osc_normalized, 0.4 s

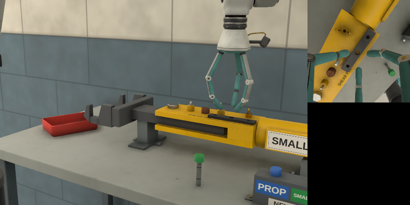R 592 -275 174, 1 0 -100, -100 -5 -1, 43, tips 0 -30 199, 23 14 200, -23 14 200. Base. Camera -342 -616 420, 82 52 -24, 53 -85 1

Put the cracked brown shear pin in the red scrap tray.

[0.062, 0.145, 0.027, 0.003, -0.001, 0.414, 0.60, 0.000, 0.021, -0.007, -0.028, -0.017, -0.008, 0.032, -0.017, -0.011, 0.000, 0.000, 0.000]
